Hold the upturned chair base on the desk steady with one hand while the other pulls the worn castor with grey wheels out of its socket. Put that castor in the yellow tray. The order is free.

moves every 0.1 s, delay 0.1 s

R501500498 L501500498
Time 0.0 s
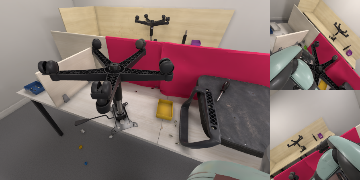C539 R566482309441541570575497566096t515488623i521606624m504606625r487607622e637520246 L433488313587543525541467415096t515512623i521394624m504394625r487393622e372526238

hold
Ri501500500r500489501
Ri502500500m501500500r500458494
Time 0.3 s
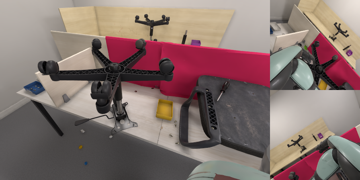C539 R566482309441541570575497566096t515488623i521606624m504606625r487606622e637519246 L433488313587543525541466415096t515512623i521394624m504394625r487393622e372526238

Rm502500500r502436467
Rm502500500r503448447
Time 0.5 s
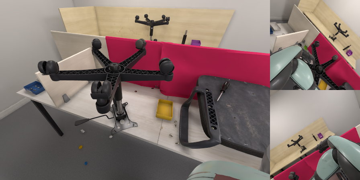C539 R566482309441541570575497566096t515488623i522605624m504606625r487579621e637519246 L433488313587543525541466415096t515512623i521394624m504394625r487393622e372526238

Ri501500500r502476456
Rr501496478
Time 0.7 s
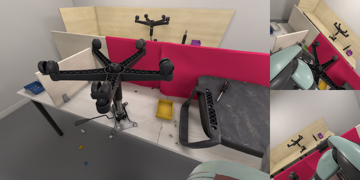C539 R566482309441541570575497566096t515488623i523606624m506606625r490540581e637519246 L433488313587543525541466415096t515512623i521394624m504394625r487393622e372526238

Rr500499493
Rr500500495
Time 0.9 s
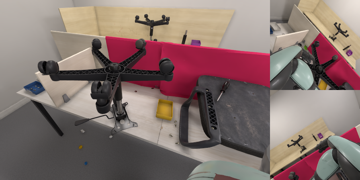C539 R566482309441541570575497566096t515488623i524605624m506606625r490540571e637519246 L433488313587543525541466415096t515512623i521394624m504394625r487393622e372526238

hold
Li501500500r500511501
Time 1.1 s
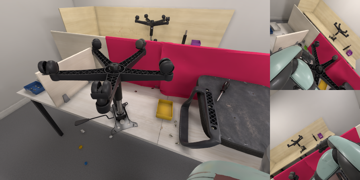C539 R566482309441541570575497566096t515488623i524605624m506606625r490540567e637519246 L433488313587543525541466415096t515512623i521394624m504394625r487393622e372526238

Li502500500m501500500r500542494
Lm502500500r502564467
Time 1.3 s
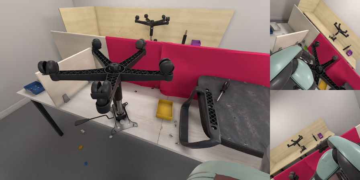C539 R566482309441541570575497566096t515488623i524605624m506606625r490540566e637519246 L433488313587543525541466415096t515512623i522395624m504394625r487400622e372526238

Li502500500r503552448
Lr503525455
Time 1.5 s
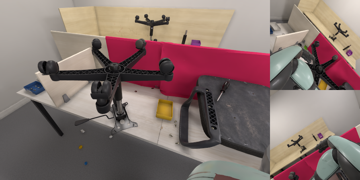C539 R566482309441541570575497566096t515488623i524605624m506606625r490540566e637519246 L433488313587543525541466415096t515512623i523395624m505394625r488448604e372526238

Lr501503475
Lr500500492
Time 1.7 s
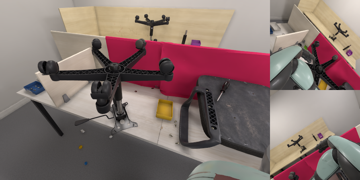C539 R566482309441541570575497566096t515488623i524605624m506606625r490540566e637519246 L433488313587543525541466415096t515512623i524395624m506394625r490460572e372526238

Ri500498501 Li500502501r500500496
R505503502500499500500t500504501i500496501m500496500 L502501501t500496501i500507501m500504500
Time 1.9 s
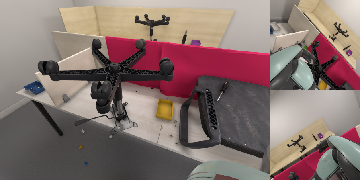C539 R566482309441541570575497566096t515488623i524605624m506606625r490540566e637519246 L433488313587543525541466415096t515512623i524395624m506394625r490460568e372526238

R511509508498498499500t500505501i500495501m500498500 L505505504501500501500t500493501i500507501m500507500
R517514514497497499500t500518504i500490503m500491501r500500497 L507509508501500502500t500490501i500505500m500510500
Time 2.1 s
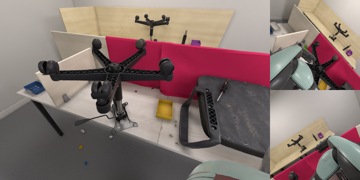C539 R567483310440541569575497567096t515490624i524602625m506604625r490540566e638521248 L433489314587543525541467415096t515510624i524400626m506396625r490460566e372526238

R519517518497497499500t500500501i501500500m500498500r500500499e502523534 L508511510501500503500i500504500m500505500
R519518519497496498500t500498500i500502500e502522514 L509511510501501503500t500495500i500505500m500505500
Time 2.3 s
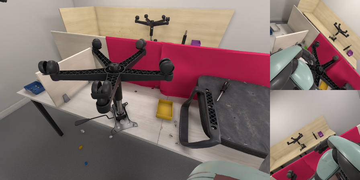C539 R571487314439543566573498569086t515498626i524598627m506601626r490540565e639526254 L434491316586544525541468415086t515504624i524402625m506402625r490460566e372527239

R518520520497496498500r500500502e504520488 L509512510501501502500t500497500i500502500m500502500
R520523520498496498500r500500501e502517479 L509513509502500502500t500488501i500505501m500507500r500500498
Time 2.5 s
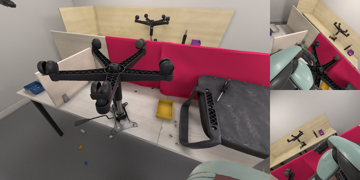C539 R575491318437546563570499571091t515494625i524598627m506601625r490540565e639532256 L436494318585546525541470414081t515501624i524406626m506404625r490460566e373528240

R520526521498495497500e501516485 L510513510502500503500t500499500i500501500m500502500r500500499
R519530528498494497500 L512515514502501504500r499500500
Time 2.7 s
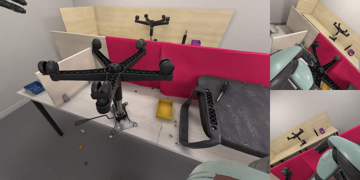C539 R579497323435547560567499574094t515492624i524600626m506602625r490540566e640538250 L438497321585547526542472414073t515496625i524407626m506407625r490460565e374529242

R517536535498493497500 L513519518502501504500r500500501
R510538537500493496500 L513520519502500503500
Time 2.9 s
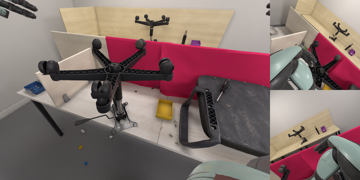C538 R582504330433549555563499577094t515492624i524600626m506602625r490540566e640543246 L440501325583549526542474413076t515498624i524407626m506407625r490460566e374530245

R501538536502493496500 L512519518502500504500
R491536534504493497500 L512518516502501504500
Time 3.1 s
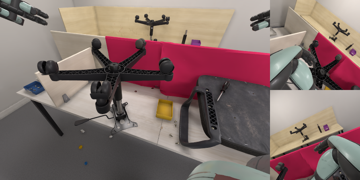C539 R584512338431551552559497581094t515492624i524601626m506602625r490540566e639546242 L443506329582551526543476413077t515499624i524407626m506407625r490460566e375532246

R485533534505493498500 L513519515502501504500
R478530535505494499500e502494532 L513519516502500504500
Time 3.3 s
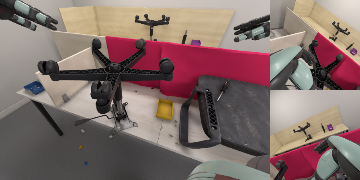C539 R581520346429551549554494584094t515492624i524601626m506602625r490540566e640547242 L446510333581553526542479412077t515499624i524407626m506407625r490460566e377533249

R473527537505495500500e502492540 L513519517502500504500
R469523537505496501500e499488548 L513520518502501503500
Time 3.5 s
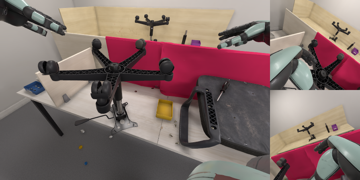C539 R576527355427549548550490586094t515492624i524601626m506602625r490540566e640547246 L448514337579556527543482412077t515499624i524407626m506407625r490460566e378535252

R468520537505496501500e496488554 L513520517502501503500
R467516537504497501500e493490559 L513518516502500504500
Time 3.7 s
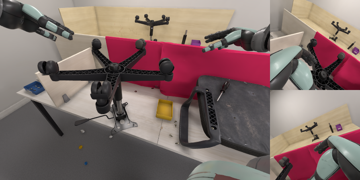C539 R567533365425547547546487588094t515492624i524601626m506602625r490540566e640545257 L452520343577557527542485411077t515499624i524407626m506407625r490460566e381538255

R468514538502498501500 L513519516502500504500
R468510540 L513518517502501504500
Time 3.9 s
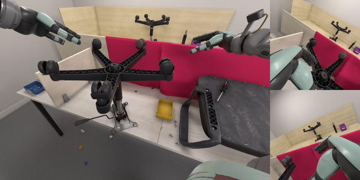C539 R562535372424546546545486588094t515492624i524601626m506602625r490540566e639544262 L454523346576559527543486411077t515499624i524407626m506407625r490460566e382538256

R468510541 L513519517502501504500
R468507542498500500500 L513519517502500504500
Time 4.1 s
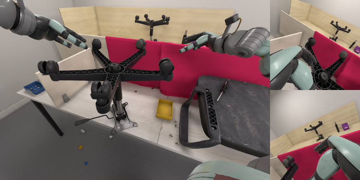C539 R555538381424546546544486588094t515492624i524601626m506602625r490540566e637542273 L456528350574561528542489410077t515499624i524407626m506407625r490460566e384540259

R467505542497500499500 L512520516502500504500
R467503541495502498500 L513519516502501503500
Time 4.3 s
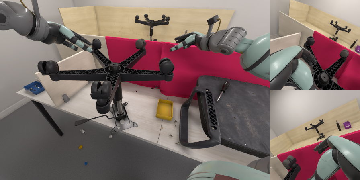C539 R546540393424547544544488589094t515492624i524601626m506602625r490540566e630539290 L460534355572563528542492410077t515499624i524407626m506407625r490460566e388542263

R466501540494503497500 L513518516502501503500
R464498539493504495500e451486560 L513518516502500504500
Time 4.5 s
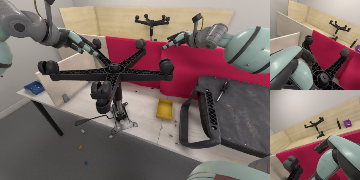C539 R540541400425550543545491589094t515492624i524601626m506602625r490540566e627538296 L461537358571564528542494409077t515499624i524407626m506407625r490460566e389543264

R464497537492504494500 L513518516502500504500
R466494531492505494500 L511517514502500503500
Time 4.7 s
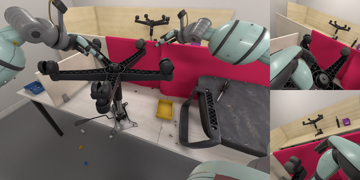C539 R533541409428556542547494588094t515492624i524601626m506602625r490540566e618536306 L464541362569566529542496409077t515499624i524407626m506407625r490460566e392544266

R470495524492505494500 L509513510502500503500
R476494516494504495500 L508509507
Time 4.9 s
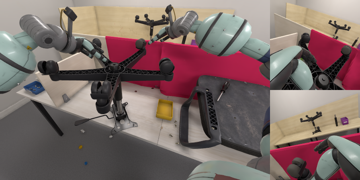C539 R526541415433562540549497587094t515492624i524601626m506602625r490540566e609532315 L466545365568567530542498409077t515499624i524407626m506407625r490460566e394546268

R484495509496502497500 L506505504501500501500
R492497503498501499500 L504503501
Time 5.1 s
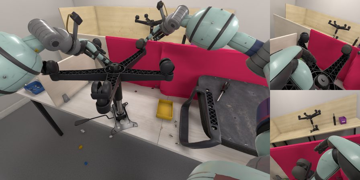C539 R521540419436566539551499586094t515492624i524601626m506602625r490540566e601530321 L468547367567568530542500409077t515499624i524407626m506407625r490460566e396546270

L502500499500500501500
hold
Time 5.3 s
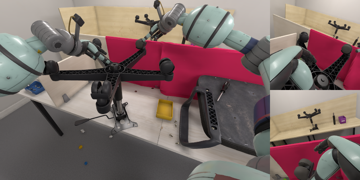C539 R520540420436567538551500586094t515492624i524601626m506602625r490540566e598529323 L468548368567568531542500409077t515499624i524407626m506407625r490460566e397547270

L501499497
hold
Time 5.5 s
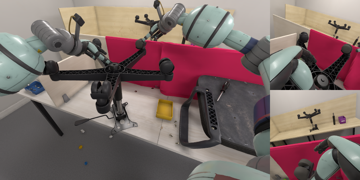C539 R520540420436567538552500586094t515492624i524601626m506602625r490540566e598529323 L468547368566568530542500409077t515499624i524407626m506407625r490460566e397546270

hold
hold
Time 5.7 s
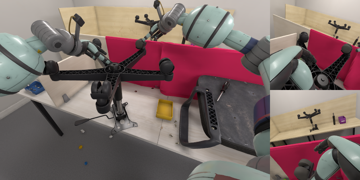C539 R520540420436567538552500586094t515492624i524601626m506602625r490540566e598529323 L468548368566568530542500409077t515499624i524407626m506407625r490460566e397547270

R502499497 L502498498
L502498497
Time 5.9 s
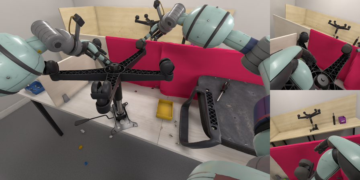C539 R520540420436567538552500586094t515492624i524601626m506602625r490540566e598529323 L468548368566568530542500409077t515499624i524407626m506407625r490460566e397547270

hold
hold
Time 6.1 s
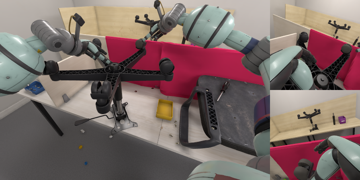C539 R520540420436567538552500586094t515492624i524601626m506602625r490540566e598529322 L468547368566568530542500409077t515499624i524407626m506407625r490460566e397546270

hold
R495507504t500503500i500500499m500497500 L506505502t500496500i500503500m501504500
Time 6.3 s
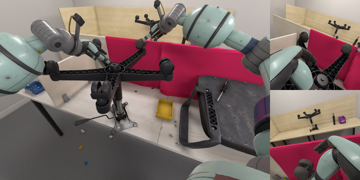C539 R520540420436567538552500586094t515492624i524601626m506602625r490540566e598529322 L468547368566568531542500409077t515499624i524407626m506407625r490460566e397546270

R489515510t500505500i500499499m500495500 L512511506t500494500i500504500m501505500
R483521513i500499499 L515516508i500504500m500505500
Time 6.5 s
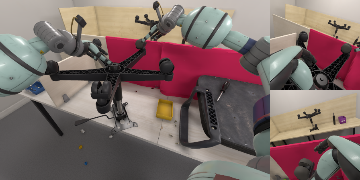C539 R518542421436567538552500586090t515494625i523599626m506600625r490540566e597529323 L470549369566568530542500409074t515498624i524409626m506408625r490460566e397547271

R481522513t500504500i500502499m500495500 L515518508t500495500i500504500m500505500
R481521510t500504500m500495500 L513518506t500495500i500504500m500505500
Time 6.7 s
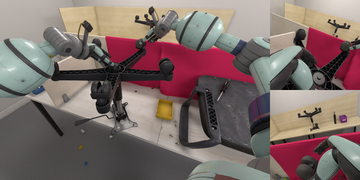C539 R514547425436567538551500586084t515497624i523595627m506597625r490540566e594530325 L473553371566568530542500409068t515494624i524411626m506412625r490460566e400548272

R484518507t500504500m500495500 L511516503t500495500i500504500m500505500
R489514504t500504500i501509498m500495500 L507512501t500495500i500505500m500505500
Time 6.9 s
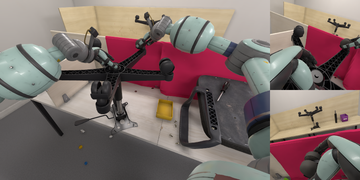C539 R510552427436567538551500586080t515500625i523595627m506594625r490540566e590532327 L475557372566568530542500409062t515491624i524414626m506415625r490460566e402550273

R493509502t500504500m500495500 L504508500t500495500i500505500m500505500
R496504500t500504500m500495500 L503505499i500505500m500505500
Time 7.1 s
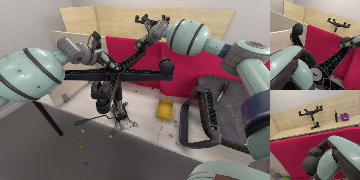C539 R508555428436567538552500586078t515502625i523598627m506591625r490540566e587533329 L476559373566568531542500409056t515489624i524416626m507419625r490460566e403552274

Rt500504500i500504499m500495500 Lt500496500i500505500m499505500
Rt500504500m500495500 Lt500496500i500505500m499500500
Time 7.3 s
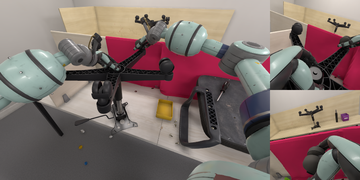C539 R507555429436567538552500586075t515504625i524602626m506588625r490540566e586534330 L477560374566568531542501409051t515486624i524419626m507421625r490460566e403553275

Rt500504500m500495500 Lt500496500i500505500
Rt500504500m500495500 Lt500496500i500505500
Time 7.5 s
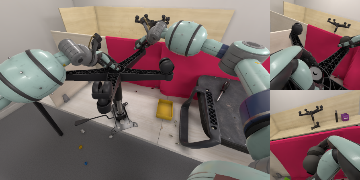C539 R507555429436567538552500586073t515507625i524604625m506585625r490540565e586534329 L477560374566568531542501409047t515484624i524423626m507422625r490460566e403553274

Rt500504500m500495500 Lt500501500i500505500
Rm500495500 Lt500501500i500501500
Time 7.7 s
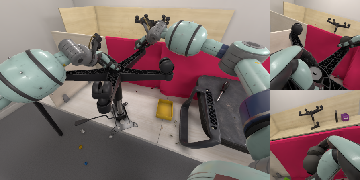C539 R507555429436567538552500586068t515509625i524604625m506581625r490540566e586534330 L477560373566568531542501409045t515483624i524425626m506422625r490460566e403553275

Rt500503500m500495500 Lt501484497i499508498m500507499r500500499
Rt500503500m500495500 Lt503467491i498516496m499515496r500500497
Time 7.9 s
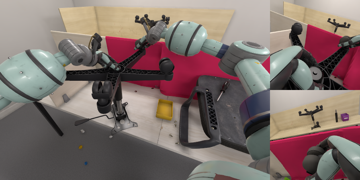C539 R507555429436567538552500586066t515511625i524604625m506579625r490540566e586534329 L477560374566568531542501409045t515484624i524425626m506422625r490460566e403553274

Rt500503500m501495500 L501501498t504456483i498522493m499521493
Rt500503500m501500500 Lt504458484i498521494r500500497
